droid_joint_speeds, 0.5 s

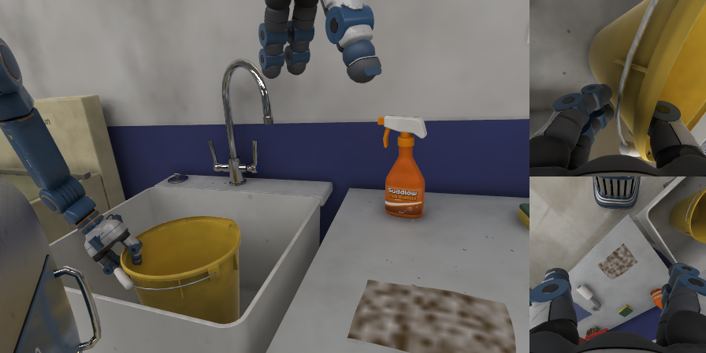R joints -31 40 -3 97 -19 54 -48, 447 35 1228, 0 0 -100, 0 100 0, 115, tips 0 -72 116, 15 70 117, -15 70 117. L joints 85 78 4 66 42 37 35, 203 564 789, 47 -24 -85, 79 -31 53, 11, tips 0 18 117, 15 -16 117, -15 -16 117. Torso joints 404. Camera 275 -274 1243, 32 89 -34, 92 -37 -11

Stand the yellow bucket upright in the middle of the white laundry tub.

[0.00, 0.00, 0.00, 0.00, 0.00, 0.00, 0.00, 0.00, 0.000, 0.000, 0.000, 0.000, 0.000, 0.000, 0.000, 0.000, 0.000, 0.00, 0.05, 0.00, -0.06, 0.00, 0.02, 0.00, 1.00, 0.000, 0.000, 0.000, 0.000, 0.000, 0.000, 0.000, 0.000, 0.000, 0.000]
